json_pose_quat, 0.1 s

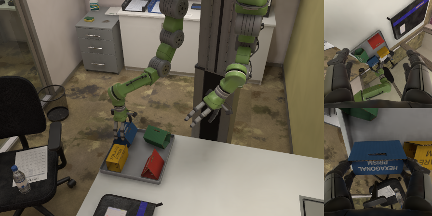R 502 -256 97, -1 3 -100, 95 33 0, 113, tips 18 -65 147, 18 64 148, -18 64 148, -18 -65 147. L 474 178 360, 35 -40 -85, 89 -15 43, 126, tips 19 74 147, 18 -74 147, -18 -74 147, -18 74 146. Base. Camera 1363 602 1250, -63 -44 -64, -55 83 -2
{"right": {"position": [0.502, -0.256, 0.097], "rotation": [0.011, -0.580, -0.814, -0.009], "gripper": 0.113, "thumb": [0.018, -0.065, 0.147], "index": [0.018, 0.064, 0.148], "middle": [-0.018, 0.064, 0.148], "ring": [-0.018, -0.065, 0.147]}, "left": {"position": [0.474, 0.178, 0.360], "rotation": [0.274, 0.757, 0.593, 0.015], "gripper": 0.126, "thumb": [0.019, 0.074, 0.147], "index": [0.018, -0.074, 0.147], "middle": [-0.018, -0.074, 0.147], "ring": [-0.018, 0.074, 0.146]}, "base": [0.000, 0.000, 0.000]}

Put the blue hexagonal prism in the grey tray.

{"right": {"position": [0.501, -0.256, 0.090], "rotation": [0.012, -0.580, -0.814, -0.009], "gripper": 0.098, "thumb": [0.018, -0.040, 0.150], "index": [0.017, 0.024, 0.149], "middle": [-0.019, 0.022, 0.148], "ring": [-0.019, -0.016, 0.147]}, "left": {"position": [0.473, 0.178, 0.360]}}
